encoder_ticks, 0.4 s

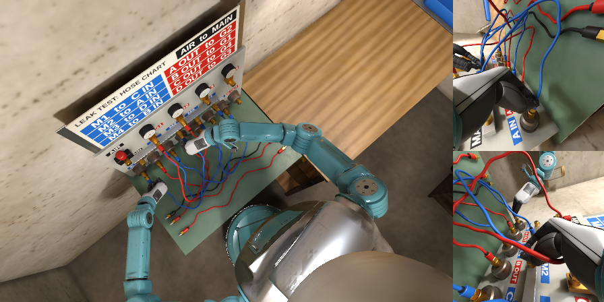R joints 54 16 -55 86 52 -51 -42, 560 26 1040, 54 9 -84, 7 99 15, 0, tips 14 37 124, 16 58 125, 7 44 69. L joints 51 51 -67 89 79 -31 -82, 551 238 941, 67 9 -74, 2 99 13, 0, tips 19 -37 125, 17 -52 126, 7 -44 70. Torso joints 411. Base. Camera 236 106 2104, 19 -16 -97, -64 -77 0
2668,2228,1423,3027,2637,1468,1569,0,14,37,124,16,58,125,7,44,69,2626,2629,1281,3059,2945,1691,1119,0,19,-37,125,17,-52,126,7,-44,70,411,0,0,2048

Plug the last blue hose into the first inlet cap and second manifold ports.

2670,2224,1422,3021,2639,1468,1568,12,16,28,124,15,66,125,6,44,72,2636,2606,1290,3008,2973,1697,1068,0,16,-44,123,18,-45,124,7,-44,70,411,1,0,2047
